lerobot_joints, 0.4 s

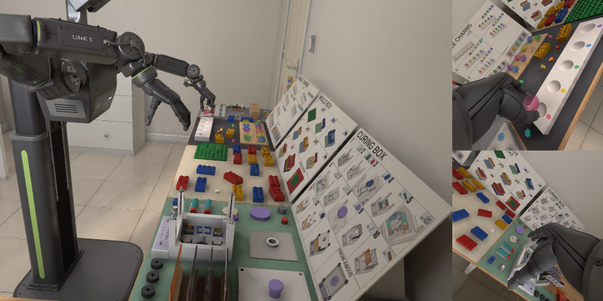R joints 18 116 -5 136 90 -55 49, 397 -312 245, 0 0 -100, 100 0 0, 81, tips 13 -10 103, 18 89 104, 3 90 105, -11 90 102, -24 88 86. L joints 97 92 -110 87 114 -46 -41, 451 526 63, 0 0 -100, -92 39 0, 18, tips 13 -18 104, 13 -60 105, 5 -38 53, -8 -35 47, -18 -35 43. Torso joints 636. Base. Camera 545 -1159 515, 1 93 -36, 100 2 8
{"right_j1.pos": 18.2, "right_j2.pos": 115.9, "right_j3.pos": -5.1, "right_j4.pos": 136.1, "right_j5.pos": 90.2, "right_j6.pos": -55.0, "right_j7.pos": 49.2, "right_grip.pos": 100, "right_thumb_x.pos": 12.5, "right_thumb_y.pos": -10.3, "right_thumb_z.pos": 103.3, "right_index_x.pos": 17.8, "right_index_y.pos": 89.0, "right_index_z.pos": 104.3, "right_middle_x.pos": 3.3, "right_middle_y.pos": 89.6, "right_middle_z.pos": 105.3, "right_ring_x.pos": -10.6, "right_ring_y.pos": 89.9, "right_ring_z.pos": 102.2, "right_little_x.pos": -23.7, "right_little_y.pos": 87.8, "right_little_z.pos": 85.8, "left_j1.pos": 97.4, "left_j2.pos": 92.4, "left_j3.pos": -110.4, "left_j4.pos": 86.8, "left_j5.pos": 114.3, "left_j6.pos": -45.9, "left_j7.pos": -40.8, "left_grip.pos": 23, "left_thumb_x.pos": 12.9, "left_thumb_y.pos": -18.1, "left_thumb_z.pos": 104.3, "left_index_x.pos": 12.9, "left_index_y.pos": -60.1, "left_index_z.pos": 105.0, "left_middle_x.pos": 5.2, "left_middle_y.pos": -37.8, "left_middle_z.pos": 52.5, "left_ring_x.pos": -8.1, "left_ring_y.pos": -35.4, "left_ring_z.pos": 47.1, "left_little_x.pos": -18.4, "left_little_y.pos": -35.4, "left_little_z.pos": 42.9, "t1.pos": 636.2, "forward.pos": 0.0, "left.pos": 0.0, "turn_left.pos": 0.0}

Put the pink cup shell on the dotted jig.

{"right_j1.pos": 18.2, "right_j2.pos": 115.9, "right_j3.pos": -5.1, "right_j4.pos": 136.1, "right_j5.pos": 90.2, "right_j6.pos": -55.0, "right_j7.pos": 49.2, "right_grip.pos": 100, "right_thumb_x.pos": 12.5, "right_thumb_y.pos": -10.3, "right_thumb_z.pos": 103.3, "right_index_x.pos": 17.8, "right_index_y.pos": 89.0, "right_index_z.pos": 104.3, "right_middle_x.pos": 3.3, "right_middle_y.pos": 89.6, "right_middle_z.pos": 105.3, "right_ring_x.pos": -10.6, "right_ring_y.pos": 89.9, "right_ring_z.pos": 102.2, "right_little_x.pos": -23.7, "right_little_y.pos": 87.8, "right_little_z.pos": 85.8, "left_j1.pos": 95.3, "left_j2.pos": 91.2, "left_j3.pos": -112.4, "left_j4.pos": 84.7, "left_j5.pos": 117.8, "left_j6.pos": -42.7, "left_j7.pos": -44.5, "left_grip.pos": 4, "left_thumb_x.pos": 13.8, "left_thumb_y.pos": -27.1, "left_thumb_z.pos": 102.5, "left_index_x.pos": 14.0, "left_index_y.pos": -52.0, "left_index_z.pos": 103.7, "left_middle_x.pos": 5.2, "left_middle_y.pos": -37.3, "left_middle_z.pos": 53.1, "left_ring_x.pos": -8.2, "left_ring_y.pos": -34.6, "left_ring_z.pos": 47.7, "left_little_x.pos": -18.2, "left_little_y.pos": -35.5, "left_little_z.pos": 43.0, "t1.pos": 636.2, "forward.pos": 0.1, "left.pos": -0.1, "turn_left.pos": 0.0}
